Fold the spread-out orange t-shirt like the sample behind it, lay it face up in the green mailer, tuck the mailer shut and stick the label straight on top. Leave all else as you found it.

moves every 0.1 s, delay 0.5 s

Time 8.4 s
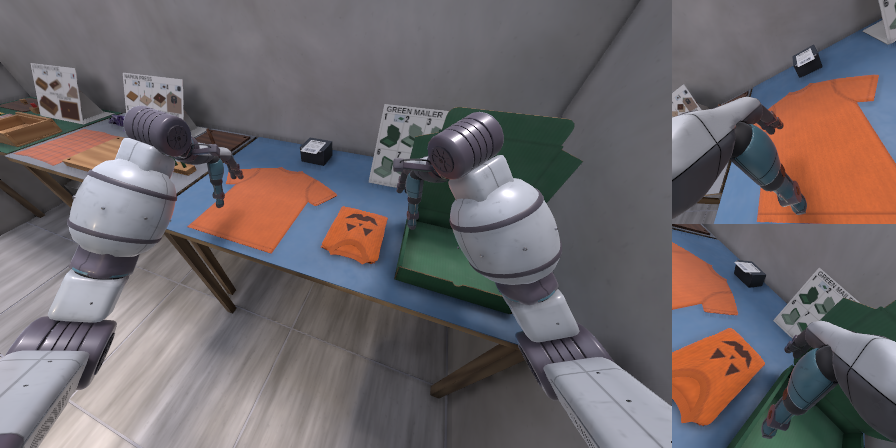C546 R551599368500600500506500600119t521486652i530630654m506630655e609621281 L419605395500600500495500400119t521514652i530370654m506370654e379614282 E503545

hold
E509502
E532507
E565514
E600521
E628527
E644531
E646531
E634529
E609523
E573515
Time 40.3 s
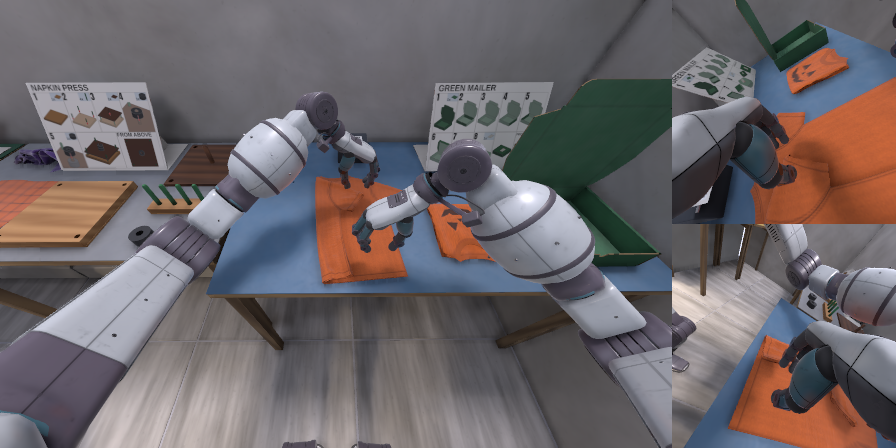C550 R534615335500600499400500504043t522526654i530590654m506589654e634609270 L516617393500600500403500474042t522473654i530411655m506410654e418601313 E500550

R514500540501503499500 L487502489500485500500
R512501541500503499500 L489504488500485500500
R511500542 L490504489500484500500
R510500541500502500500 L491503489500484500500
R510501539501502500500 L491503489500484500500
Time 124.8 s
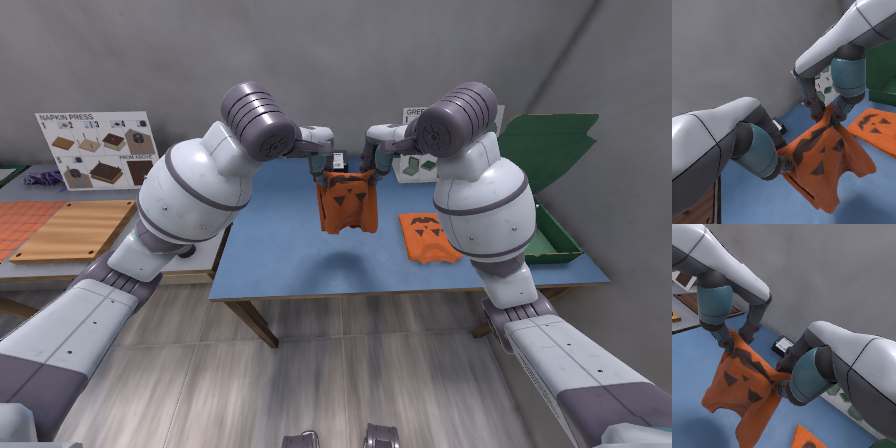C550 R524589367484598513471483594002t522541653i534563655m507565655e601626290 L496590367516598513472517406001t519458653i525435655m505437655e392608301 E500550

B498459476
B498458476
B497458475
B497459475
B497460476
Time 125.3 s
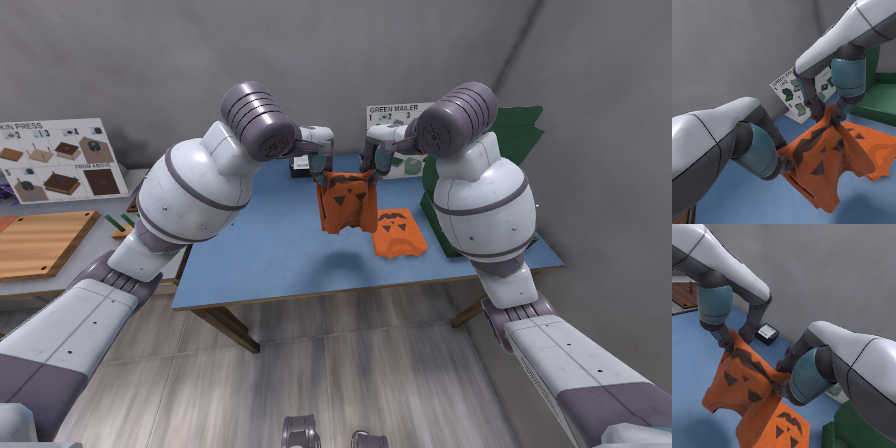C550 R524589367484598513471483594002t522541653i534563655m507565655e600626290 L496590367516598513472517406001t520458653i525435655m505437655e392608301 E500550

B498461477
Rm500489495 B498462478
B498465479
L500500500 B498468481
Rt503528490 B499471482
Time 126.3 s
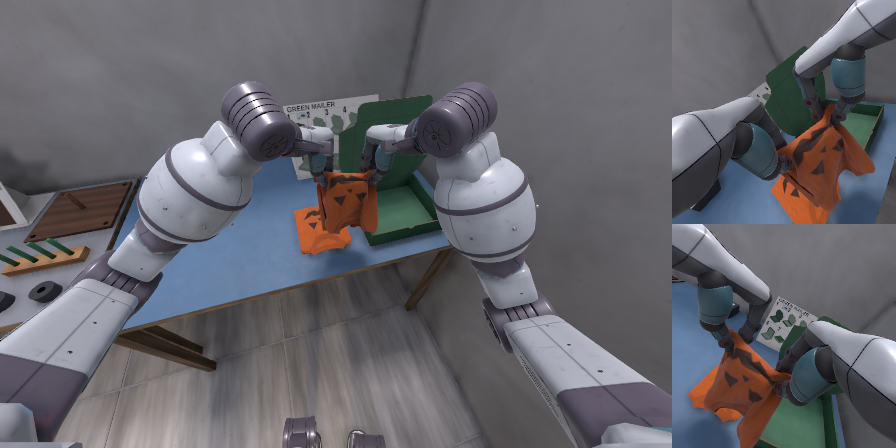C550 R524589367484598513471483594002t521541653i534563655m506565655e600626290 L496590367516598513472517406001t520458654i525435655m505437655e391608301 E500550

B500495496
hold
hold
hold
hold
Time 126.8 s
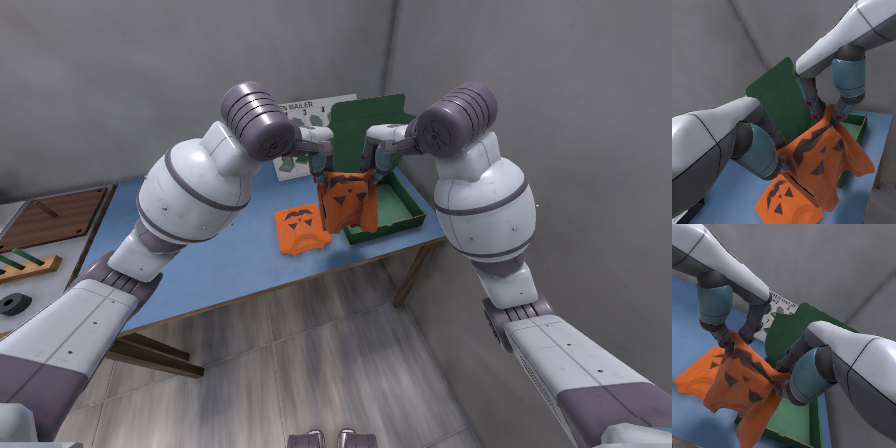C550 R524589367483598513471483594002t521541653i534563655m506565655e600626290 L496590367517598513472517406001t520458654i525435655m505437655e391608301 E500550

hold
hold
hold
hold
hold
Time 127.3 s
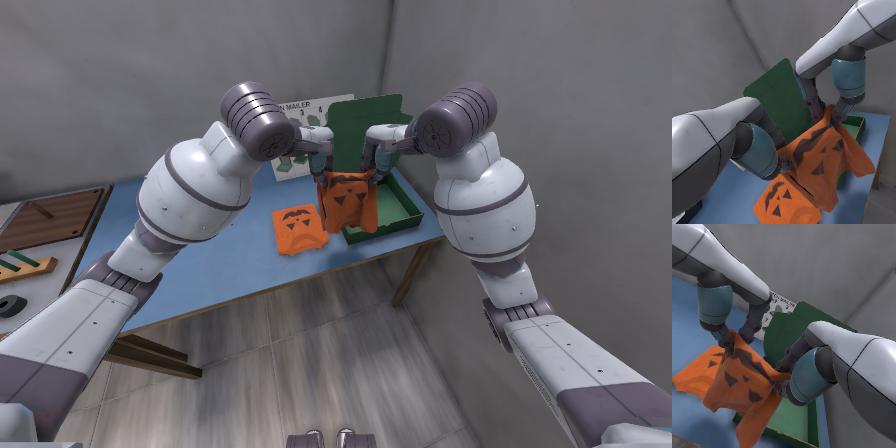C550 R524589367484598513471483594002t521541653i534563655m506565655e600626290 L496590367517598513472517406001t520458654i525435655m505437655e392608301 E500550

hold
hold
hold
hold
hold
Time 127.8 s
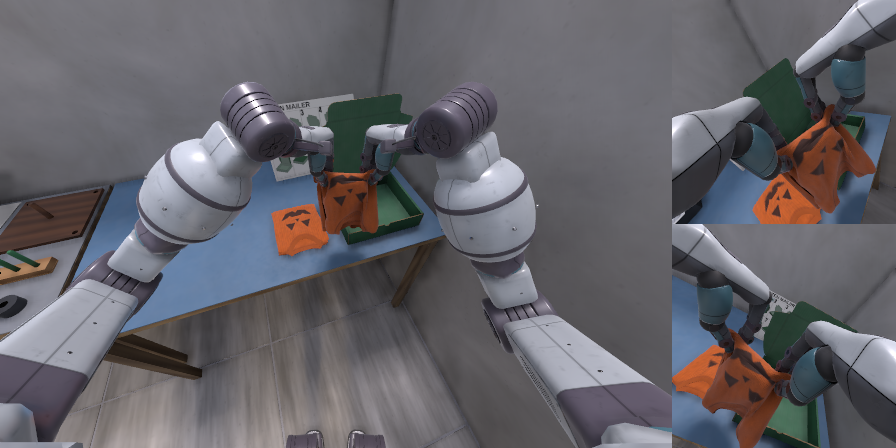C550 R524589367484598513471483594002t521541653i534563655m506565655e600626290 L496590367517598513472517406001t520458654i525435655m505437655e392608301 E500550

hold
hold
hold
hold
hold
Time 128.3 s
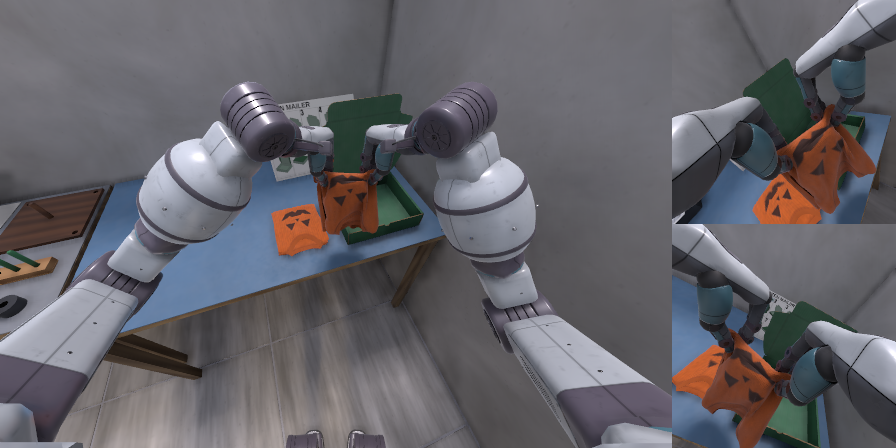C550 R524589367484598513471483594002t521541653i534563655m506565655e600626290 L496590367517598513472517406001t520458654i525435655m505437655e392608301 E500550

R501500500 L501500500
R503500500500499500500 L503500499500499500500
R507500500501498500500 L507500498501498500500
R511500501501497501500 L511500498501497500500
R515501501501497501500 L515501497502497500500
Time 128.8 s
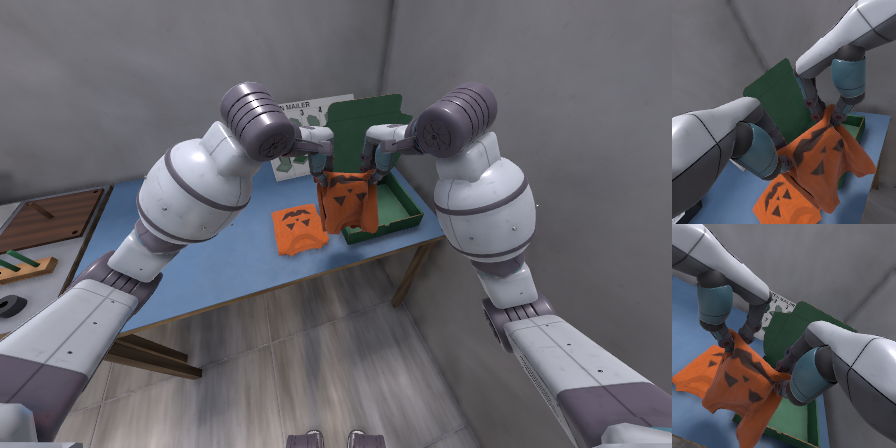C550 R524589367484598513471483594002t521541653i534563655m506565655e600626290 L496590367517598513472517406001t520458654i525435655m505437655e392608301 E500550

R519501502501496501500 L518501497502496500500
R520502501502495501500 L520502496502495500500
R522503501502494501500 L522502495502494500500
R522504501502494501500 L522503495502494500500
R523504501502494501500 L522504495503494500500
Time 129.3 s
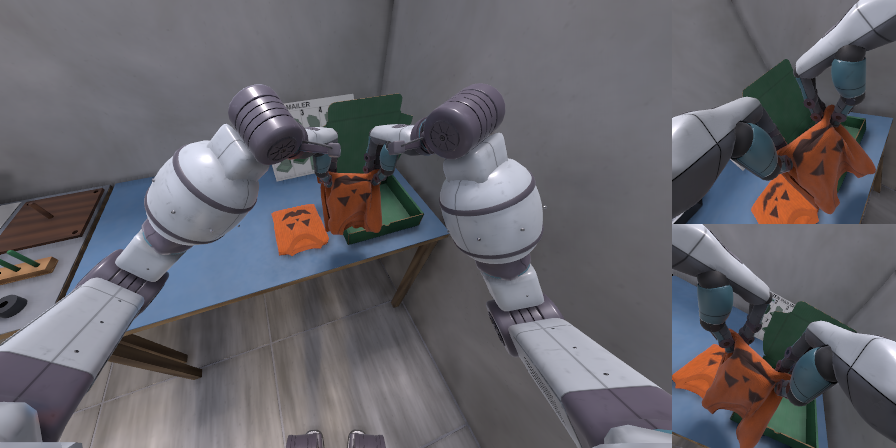C550 R529589367483598514467481593002t521541653i534563655m506565655e604626287 L501590366516597515476519405001t520458654i525435655m505437655e395609302 E500550

R522504501502495502500 L521504495503494500500
R521505501502495502500 L521505495502494500500
R521506501501495501500 L522505495501495500500
R522508501500495500500 L523507495501495500500e522503506
R523509500500495500500 L523509494501495500500e522503505
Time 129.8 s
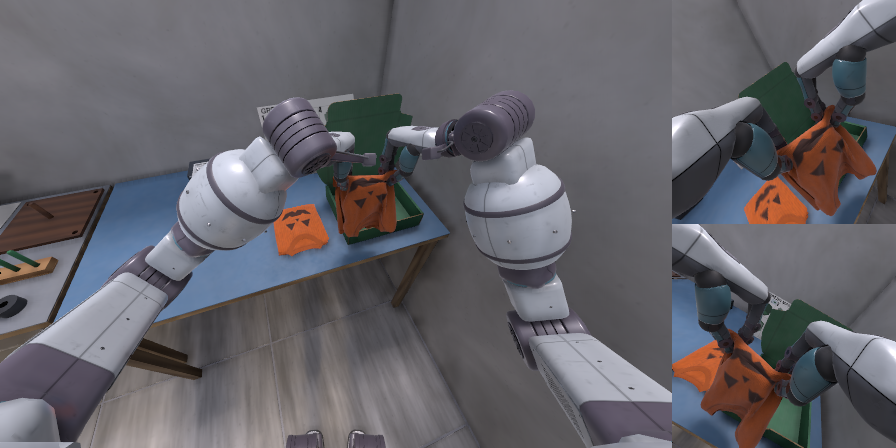C550 R539591368480597515458478588002t521541653i534563655m506565655e612627280 L511592364515597520485523404001t520458653i525435655m505437655e406612306 E500550

R523511500500495500500 L523511494500495500500e523505504
R521513500500495500500 L521512494500495500500
R517514501500495500500 L518513496500495500500
R512515501500496500500e502504488 L513514498500496500500
R507516502500497500500 L507516500500497500500
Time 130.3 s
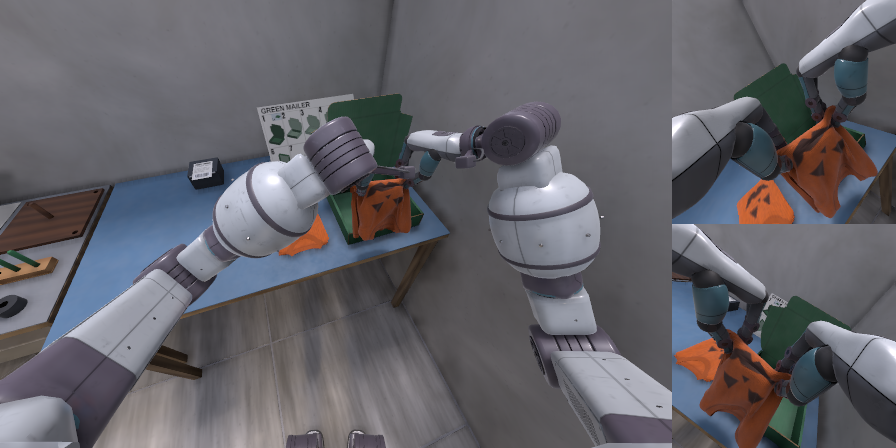C550 R549594368478596515452476584002t522541653i534563655m506565655e619627272 L521594362514596523494524403001t520458653i525435655m505437655e418614309 E500550

R503518502500498500500 L504517501500498500500
R502520502500498500500 L502520501
R502520502 L501520502500499500500
R501519502 L500520501e494506493
R500516503 L500517501
